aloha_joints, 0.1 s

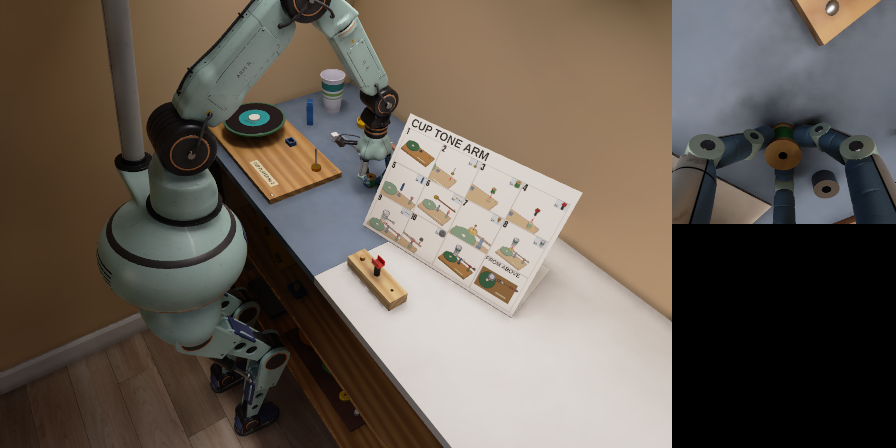R joints 5 33 109 1 31 -27, 451 -39 842, -1 0 -100, 93 38 -1, 19, tips 0 -18 146, 15 9 146, -14 9 146. Torso joints 271. Base. Camera -255 -906 1716, 41 60 -69, 84 -54 3
[0.080, 0.578, 1.895, 0.011, 0.539, -0.476, 0.13, 0.000, -0.018, 0.146, 0.015, 0.009, 0.146, -0.014, 0.009, 0.146, 0.271, 0.000, 0.000, 0.000]

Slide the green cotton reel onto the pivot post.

[0.072, 0.510, 1.930, 0.007, 0.553, -0.499, 0.03, 0.000, -0.004, 0.138, -0.003, -0.001, 0.135, 0.004, -0.003, 0.134, 0.272, 0.000, 0.000, 0.000]
